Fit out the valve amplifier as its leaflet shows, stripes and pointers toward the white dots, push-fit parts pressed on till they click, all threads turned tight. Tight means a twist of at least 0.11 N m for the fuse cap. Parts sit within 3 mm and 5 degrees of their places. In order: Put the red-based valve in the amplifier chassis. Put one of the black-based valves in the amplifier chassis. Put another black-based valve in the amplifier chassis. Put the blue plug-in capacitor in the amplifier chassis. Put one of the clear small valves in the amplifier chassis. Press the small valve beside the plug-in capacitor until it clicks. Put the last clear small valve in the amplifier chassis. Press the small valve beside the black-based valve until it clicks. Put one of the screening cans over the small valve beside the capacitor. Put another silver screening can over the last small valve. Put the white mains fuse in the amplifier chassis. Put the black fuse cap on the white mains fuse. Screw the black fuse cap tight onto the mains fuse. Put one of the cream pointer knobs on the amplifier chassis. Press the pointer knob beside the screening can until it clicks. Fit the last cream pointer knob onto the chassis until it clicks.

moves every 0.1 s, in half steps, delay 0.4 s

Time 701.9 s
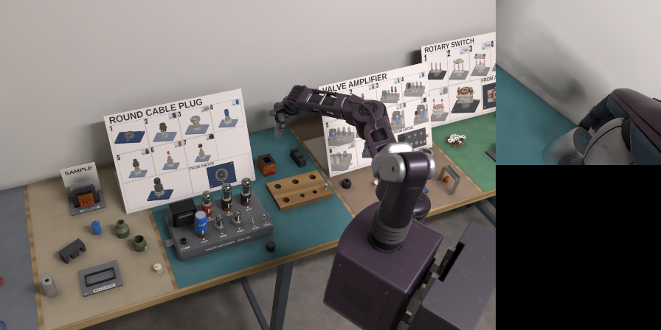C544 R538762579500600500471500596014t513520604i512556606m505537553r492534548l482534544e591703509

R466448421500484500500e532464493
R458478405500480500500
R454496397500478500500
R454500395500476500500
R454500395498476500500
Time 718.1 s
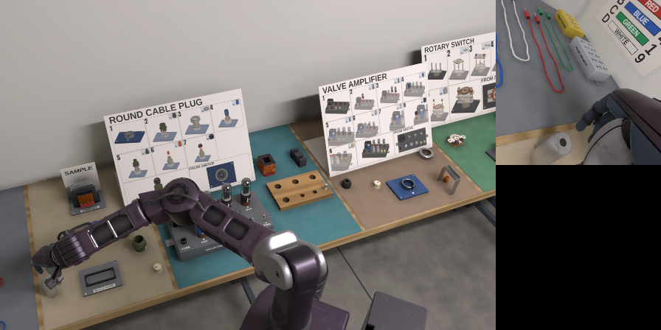C544 R387768429492600502412492547028t513511604i512568605m505536562r491534556l482533550e473705435

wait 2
R496500498500500498500
R492502498498500494500
R486510498498500488500
R484518498498500486500
R490532498498500490500
R498540498t500506500i500495500
R502534498
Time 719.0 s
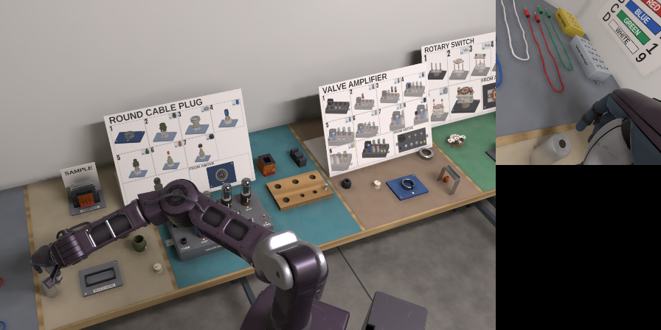C544 R386769429493600502412493547028t513511604i512568605m505536562r491534556l482533550e472706434

R502522498
Rt500504500i500496500
R500502496t500504500i500496500
Ri500496500
Rt500504500i500496500
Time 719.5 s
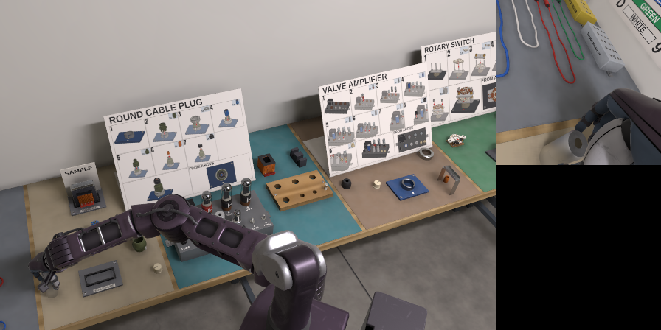C544 R384776429501600500412500547023t513515604i512564605m505536562r491534556l482533550e469712429

Rt500504500
Rt500503499
Rt500508498i501492498m500500498r500500498l500500499
Rt501513496i502486496m500500497l501500498
Rt501513497r500500497
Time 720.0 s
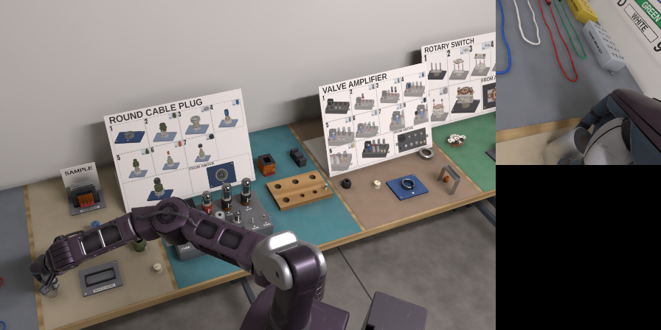C544 R384778429500600500412500547016t513519605i512560605m505536562r491534556l482533550e469713428

Rt501514497i502486497m500500497l501500498
Rr500500498l501500498
R502492498t501514496m500500497r500500498l500500498
R502484498r500500498l500500498
R506468498500500502500e502474512
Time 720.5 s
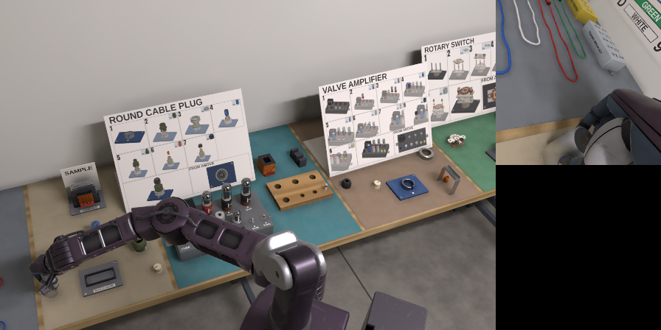C544 R384778429500600500412500547013t513521604i513558605m505536559r492533553l482533548e469713428

R512450498502498504500i502486496m500500498r500500498l500500498e512456524
R528434497504494506500
R548424497506490510500
R564420497506488514500m500501498r500501498l500501499
R570416497506486516500
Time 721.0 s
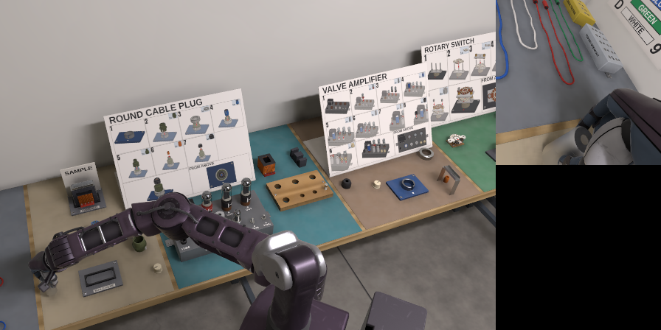C544 R385774429499600500412499547013t513522604i513559605m505536556r492533551l482533545e469710429

R570414497508486516500
R570414497508486514500e575452549
R570414495508484514500e577456542
R568416497508486516500e579464538
R562426497508488514500e573474531
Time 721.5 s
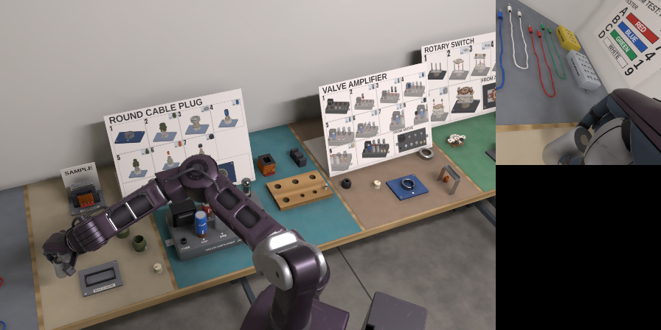C544 R398753429487599505408486538014t513522604i513558605m505537553r492534548l482534543e483696444

R552438497506490510500e562478523
R540452497504490508500
R526466497504494506500
R514480498
hold
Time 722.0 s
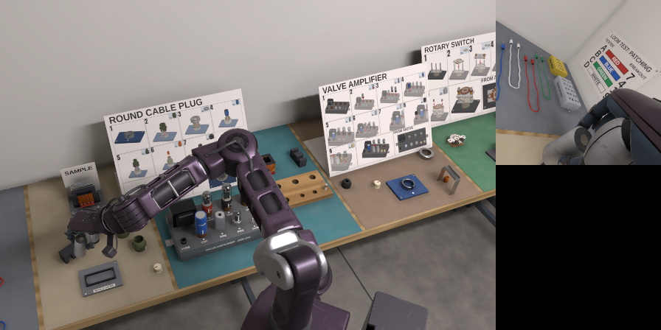C544 R415733429473596510408471525014t513522604i513558605m505537553r492534548l482534543e502686455

R500498496500498500500
hold
R502500498500500500500
B500500499
B499499493
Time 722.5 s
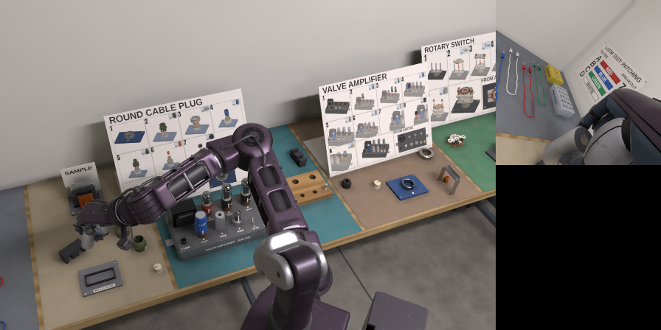C544 R419726429470595512408468521014t513522604i513558605m505537553r492534548l482534543e510683457

B498497480
R502498498 B497494465
B496493452
B495492443
B495490435
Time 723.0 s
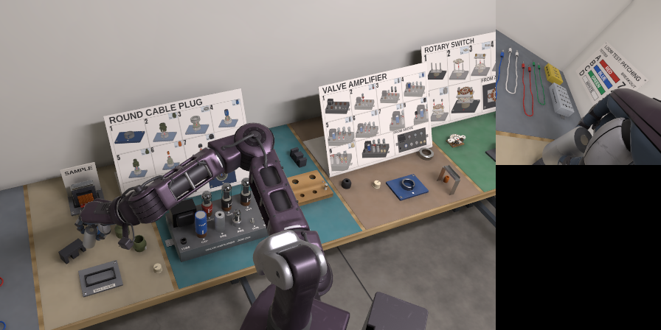C544 R421727431470595512408468522014t513522604i513558605m505537553r492534548l482534543e511684458

B494489429
B494490427
B494490428
B494490433
B495491441
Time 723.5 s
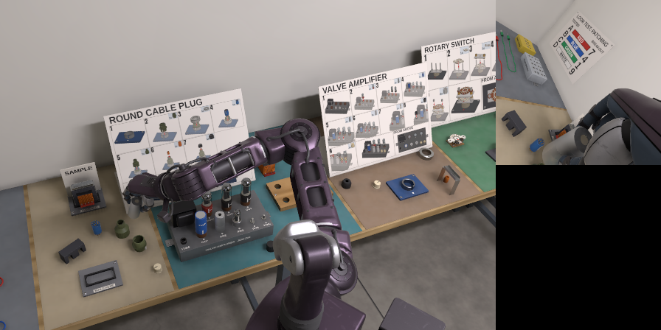C544 R442727452472595517413468538014t513522604i513558605m505537553r492534548l482534543e537684463

B496493451
B497495463
B498496476
hold
hold
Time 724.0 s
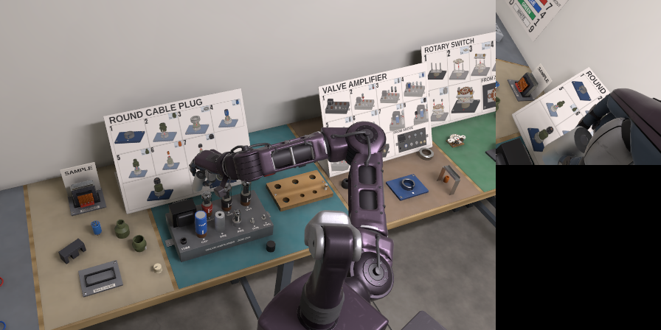C544 R482726477478595524428468561014t513522604i513558605m505537553r492534548l482534543e573684461

hold
hold
hold
hold
R502504498498498498500
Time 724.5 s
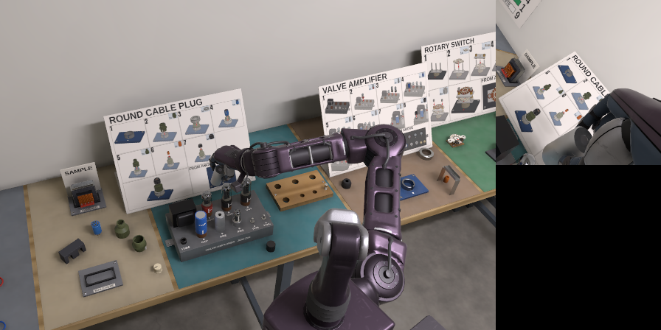C544 R491727481479595525431468565014t513522604i513558605m505537553r492534548l482534543e583683459

R506510498496496496500
R514520500494492492500
R520528500490488488500
R526538501486484484500
R530544501484480482500
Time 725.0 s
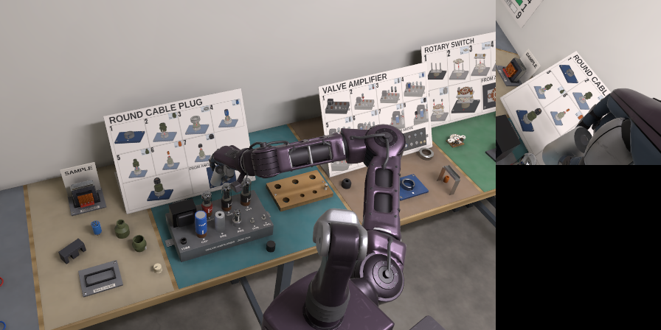C544 R491727480480595524430469565014t513522604i513558605m505537553r492534548l482534543e583684459

R532548501484478482500
R532550501484480482500t502513497r500501499l500501499
R528548501486484484500
R520544500488486488500e500508502
R510536500494492492500
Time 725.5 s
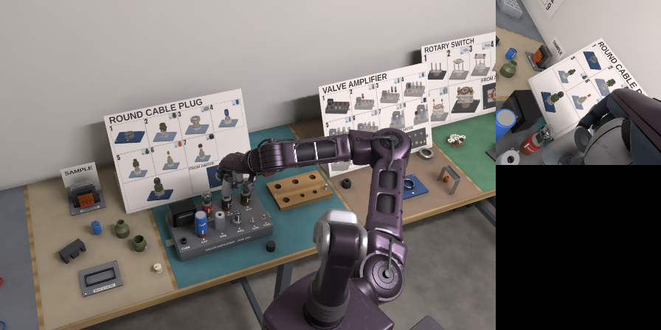C544 R498737481490599511419485557014t513522604i513558605m505537553r492534548l482534543e588686459

R504526498t501514496r499501500
R500514496
R500504496500500500500
hold
hold
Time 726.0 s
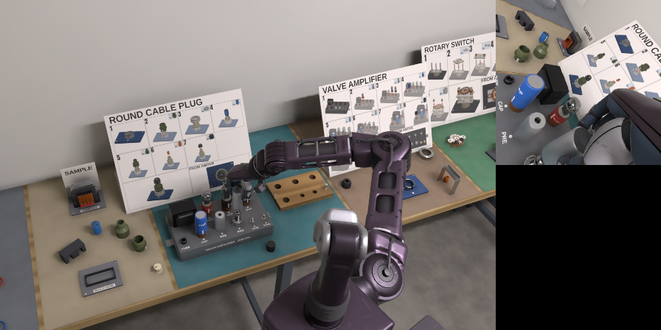C544 R504747481499600500412499548014t514521604i513558605m505537553r492535547l482535542e589688459

R498506498502500500500
R498514498
R498526498502500500500
R500534498502500502500
R500538498
R500536498
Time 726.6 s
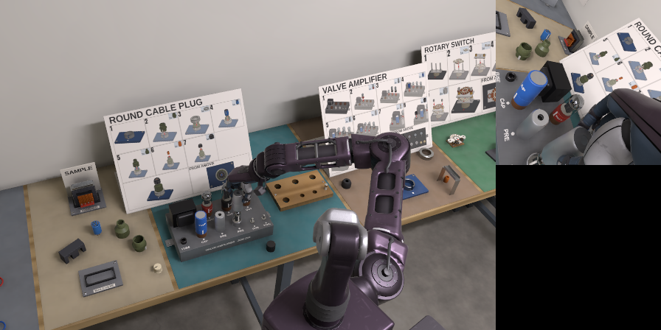C544 R504750481500600501412500548014t514521604i513558605m505537553r491536547l482535542e589689459

R498530498
R498520498
R500510496
hold
hold
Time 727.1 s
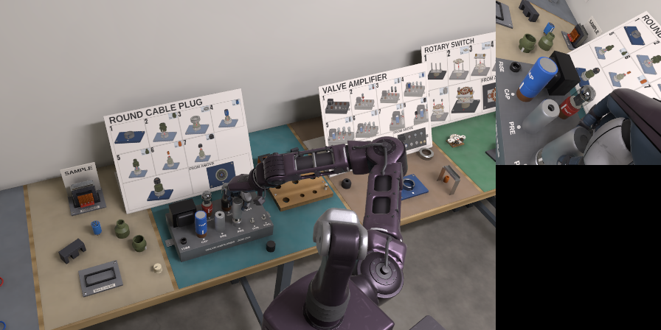C544 R504759481499600502412498548014t514521604i513558605m505537553r491536547l482535542e588694460

hold
Rt500514496
R498498498502500498500
R498500498
R498506498
R500510498
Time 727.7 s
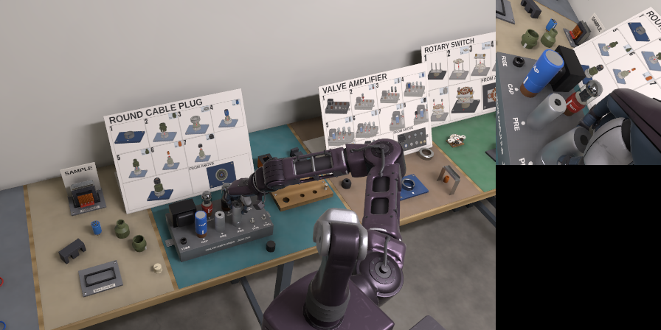C544 R504762481499600502412498548014t514521604i513558605m505537553r491536547l482535542e588695461

R500510498
R500510498
R500510498
R500510498
R500510498e500500500
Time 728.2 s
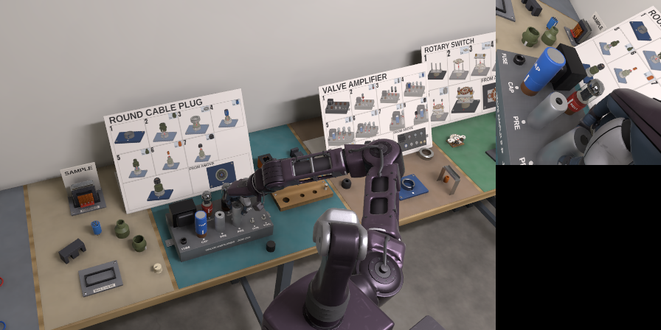C544 R504763481500600502412499547014t513521604i513558605m505537553r491536547l482535542e587696461

R498508498e500498500
hold
hold
hold
R500512496
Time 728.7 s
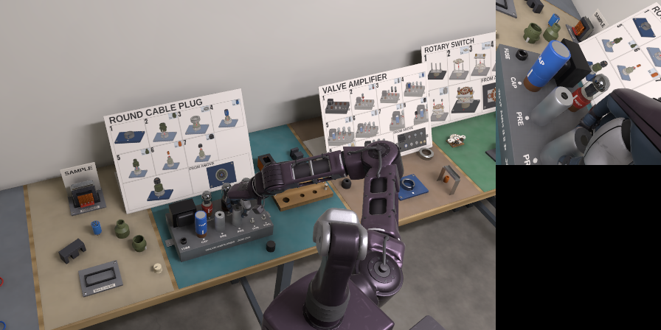C544 R504766481500600502412499548014t513521604i513558605m505537553r491536547l482535542e586697461

R500524496
R500528498
R500530500500500500500
R502536498
R502540498
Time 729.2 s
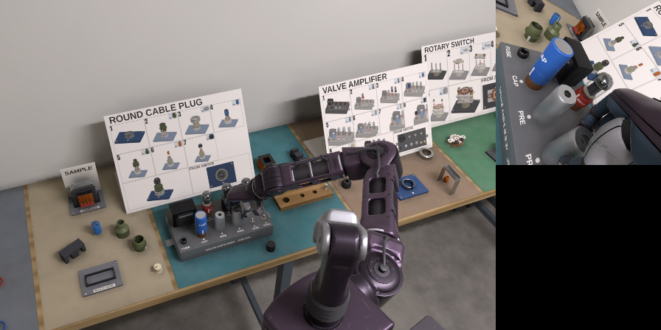C544 R504767481499600503412498547014t513521604i513558605m505537553r491536547l482535542e586697461

R502540498
R502538498
R504524498
R504508498
R502496498
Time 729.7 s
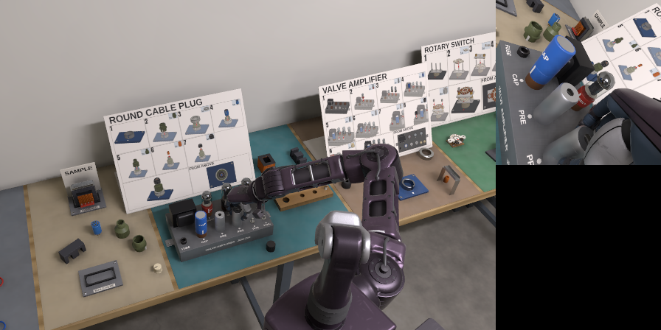C544 R503768481497600504412496547015t513520604i513556604m505538551r491536547l482535542e586699461

R502486498
R500486498e502482498
R500488496e496490500
Re498496500
hold
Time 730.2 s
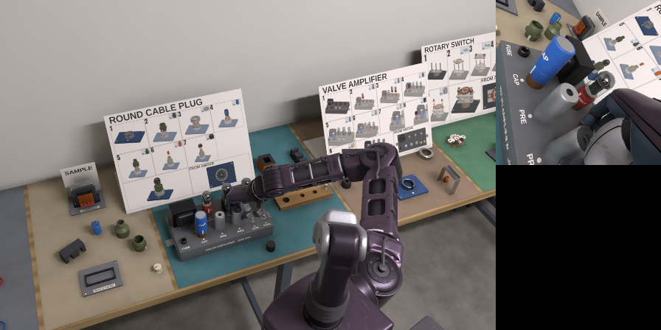C544 R504768481499600503412498547014t513520604i513557605m505537553r491536547l482535542e586699461

hold
R500496498t500507499i500493499
R500498498t500499500i500499500
Rt500498500i500502500
Rt500496500i500504500
Rt500496500i500504500
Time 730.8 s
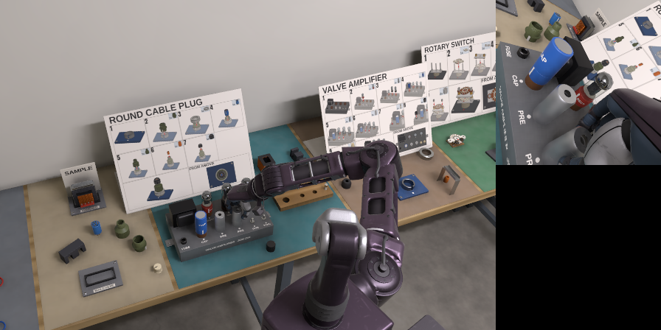C544 R504767481499600502412498547014t513521604i513558605m505537553r491536547l482535542e586697461

Rt500496500m500500501r500500501l500500501
Ri500502500m500499505l500499503
Rm500499506r500498505l501497503
Ri500501500m500499506r500499503l500499503
R498502496i500501500m500500505l500500502
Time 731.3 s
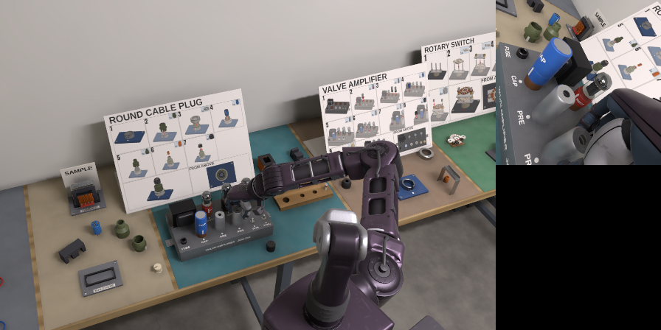C544 R504767482499600503412498547021t513516604i513562605m505537553r491536547l482535542e586697461

Rr500500502l501500502
Rl501500501
Rl501500501
Rr500500502l500500501
hold
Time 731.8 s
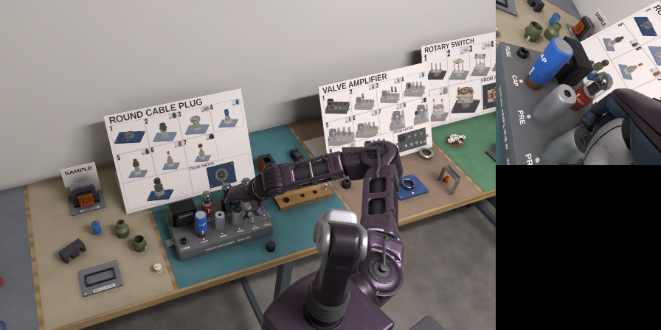C544 R504767481499600502412498548023t513514604i513564605m505536561r491535551l481533546e586697461

R500494498l500500501
R500484498m500500501r500500501l500500501
R500468498r500500501l500500501
R500450498
R514442504504502502500t500505500i500495500l501500501
R538448517510504502500
R565466533514506504500t500505500i500495500e566498477
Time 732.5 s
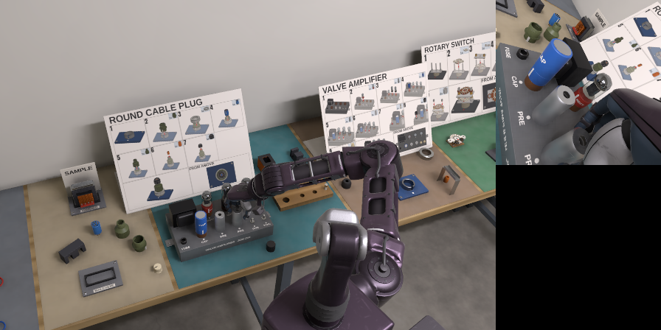C544 R504766481499600502412498547023t513514604i513564605m505536562r491534554l482533549e586697461

R581490542518508506500t499500500i500499500e577512470
R589504548520510508500t500505499i500495499m500500499e585534464
R591510550520510506500t500502500i500498500m499500500e583544460
R593512550516510504500t500504499i500495499m500500499e573538459
R593512550514510504500t500498500i500501500m500500501e559524459
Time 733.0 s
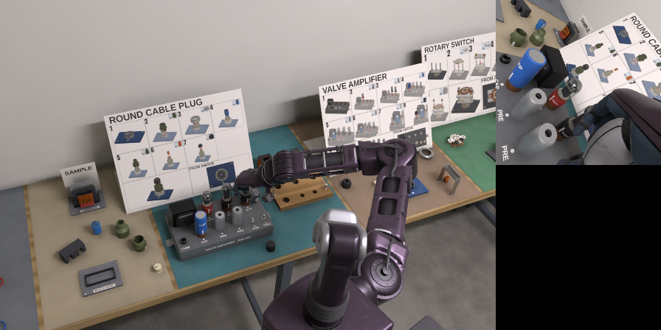C544 R511754485498600509413494550017t513519604i513560605m505536563r491534555l482533550e596693458

R591514550510510502500t500504499i500496499m500500499
R589516550506510500500t500498501i500502501m500500501
R587520552500510498500t500504500i500496500m500500499
R587522552496510498500t500498501i500502501m500500501
R585522550494510498500
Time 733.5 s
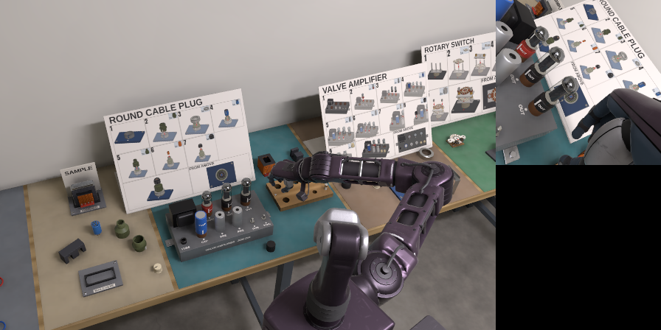C544 R535756499494597524419481555011t513522604i513556605m505536562r491534555l482533550e615701448

R583522548494510496500
R577520544492508496500
R563516539494506496500
R547512529496506496500
R530508517
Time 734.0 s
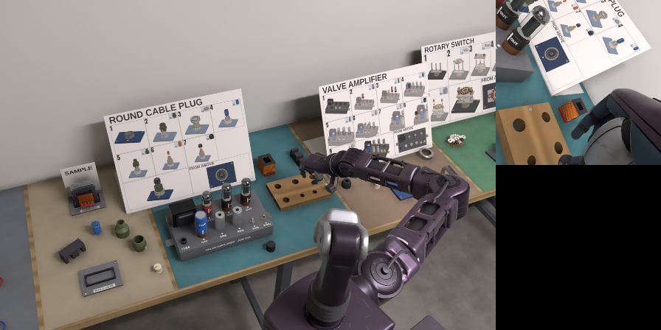C544 R559762513496597524424482562012t513522604i513556605m505536562r491534555l482533550e622705442

R516502510498502498500
R506500502
hold
hold
hold
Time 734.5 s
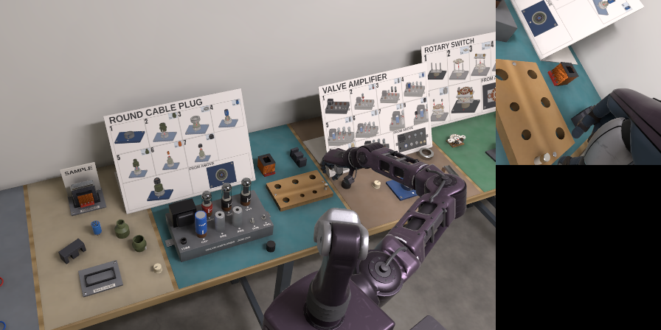C544 R574766522500598519427487567013t513521605i513557606m505536563r491534555l482533550e621705443

hold
hold
R496498498
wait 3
R498502498498500500500
R496506500494500500500
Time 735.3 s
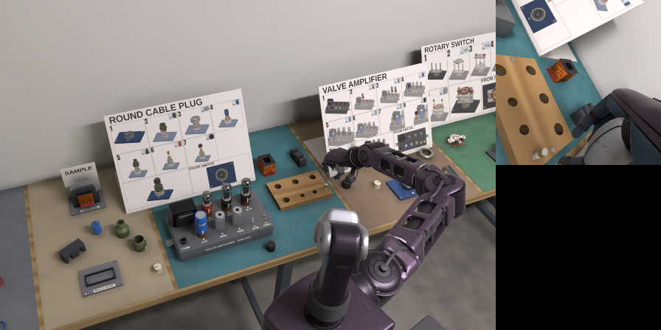C544 R575766523501598519427488568013t513521605i513557606m505536563r491534555l482533550e620705443

R496512502488500500500
R494518504484500500500
R494528504480500500500
R494536504480500500500
R494540502486500500500
R496538500t500506500i500494500
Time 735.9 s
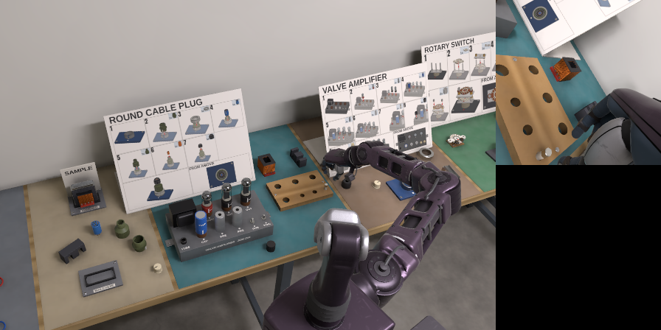C544 R575768523500599514427491568013t513521605i513557606m505536563r491534555l482533550e618705445

R498530498498500500500
R500520496t500506500i500494500
R498510496t500505500i500493500
R500502498t500505500i501494500
Rt500505500i501493500
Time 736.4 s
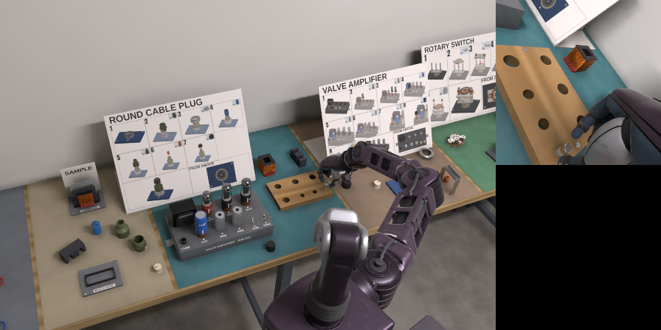C544 R574778524500600500427500569009t513523605i513555606m505536563r491534555l482533550e610708451

Rt500503499i501495498
Rt500507497i501491496m500500498r500500499l500500499
Rt501510496i502489495m500500497r500500497l500500498
Ri502490497
Rm500500497l501500498
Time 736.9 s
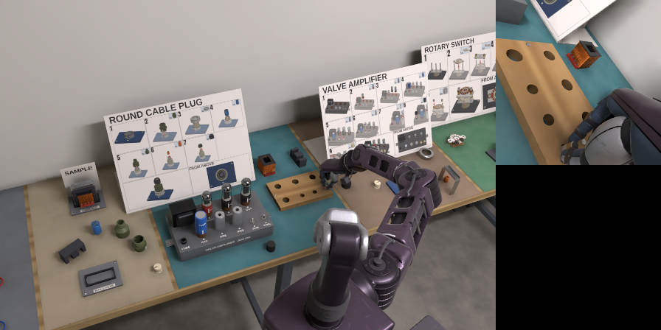C544 R574780524500600500427500569001t513529605i514548607m505536563r491534555l482533550e609709452

Rt501509497m500500497r500500498l501501498
Rt501506498i500492497r500500498
Rt501504499i500494498m500500497r500500498l500500498
R498492498m500501498r500501498l500500499
R498482498i501495498m500501499r500501499
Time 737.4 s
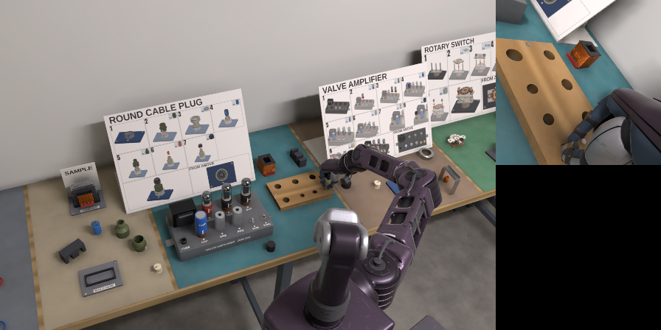C544 R574780524500600500427500569000t513530604i514548606m505536559r491534552l482533547e609709452

R500464496m500500501
R500446496
R498424496
R498406498
R494396496
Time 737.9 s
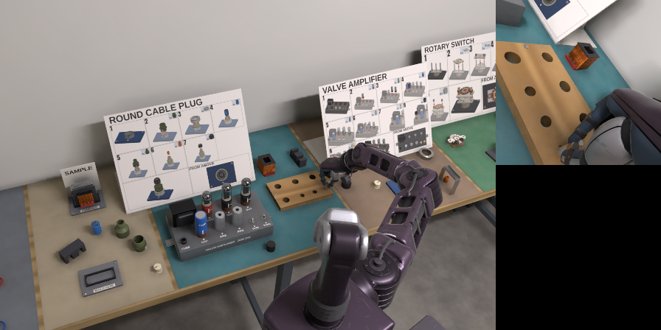C544 R574778524500600500427500569001t513528605i514547606m505537556r492535550l482534545e610708451

R488394490500498500500e510470490
R470404481500492500500t501507498r500500501
R441430465500484500500t502508498i501493498m500500499r500499500
R417458452498480500500t502507498i501494498r500500499
R405482446498476500500i501493498
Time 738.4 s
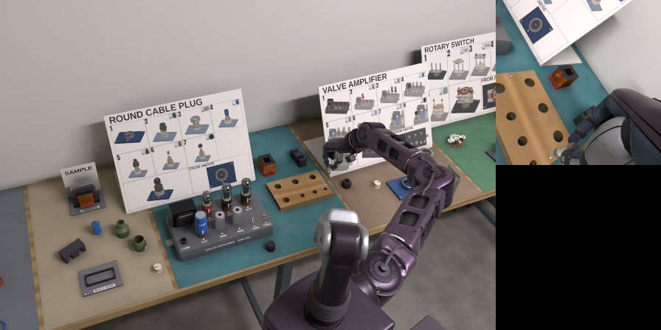C544 R574759524500600500427500569001t513528605i514547606m505537557r492535550l482534545e614703448

R403496446500474500500t501508498i501492498m500500499l500501499
R401500444500474500500t501507498i501493498
R401500444500476500500t501506498i501494498e472484517
R403500444500476500500i501493497e466478519
R403498444500474502500i500494498
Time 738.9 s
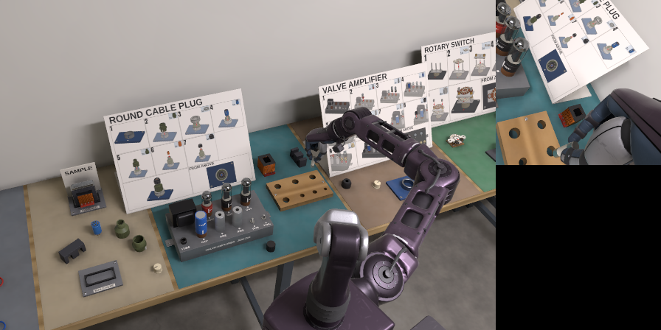C544 R555743514500600500417500556000t513529604i514548606m505537556r492535550l482534545e614698448

R403498442498474502500t501505499i500495499m500500501r500500501l500499501
R401500442498474500500
R401500444500476500500i501494498
R403500444500476502500e436484523
R403498442500474502500
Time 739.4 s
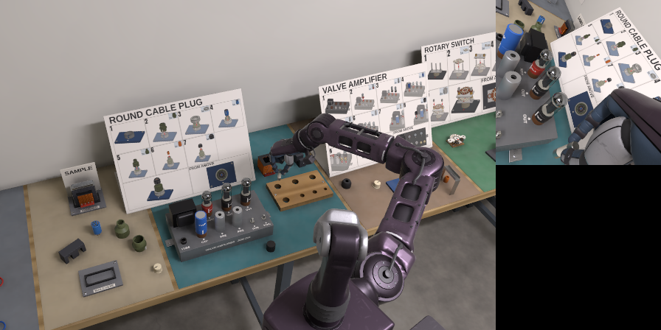C544 R530743500500600500407500536001t513529604i513548606m505537556r492535549l482535545e606694453

R405498444500474500500
R403498444500476500500
R403498444500476500500e418494514
R403500442500476502500e416496510
R405502442500476502500e416496504
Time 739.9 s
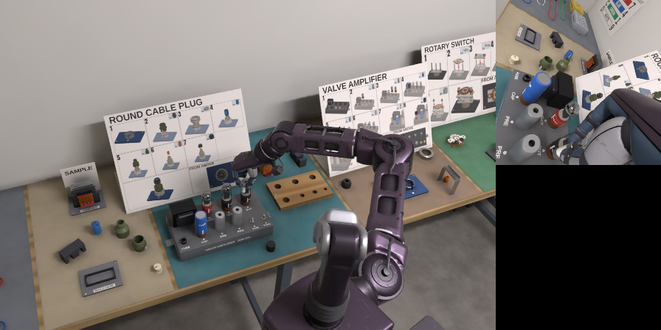C544 R505743485500600500401500514001t514529605i513547606m505537557r492535550l482534546e591690459

R405504444500476502500
R415522452500478500500
R433550461500482500500
R459566475500490502500t500506498i501494498
R482570486500496502500i501495498
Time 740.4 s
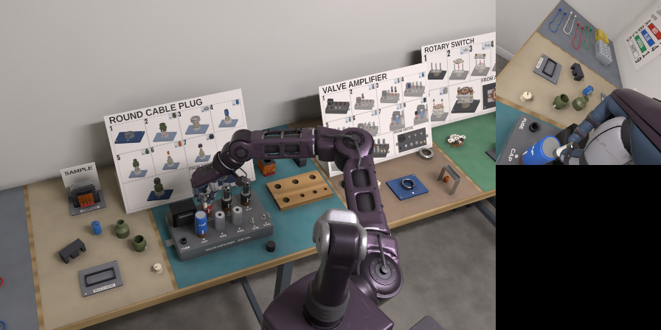C544 R479744471500600500400500491001t514529605i513547606m505537557r492535550l482534546e568689462

R496558494e488526500
R500540496502498500500
R500524496t500505499
hold
hold
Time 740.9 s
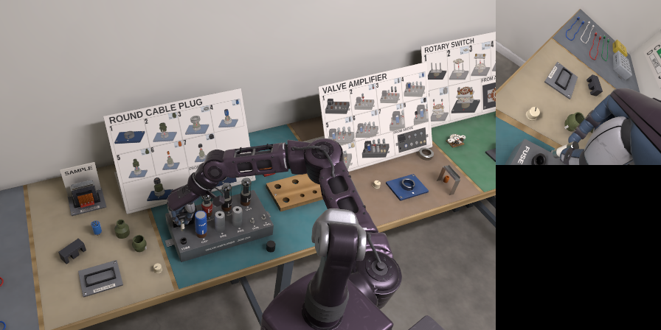C544 R467758464500600499402500480001t514529604i513548606m505537557r492535550l482534546e553697462

hold
hold
hold
R500498498
hold
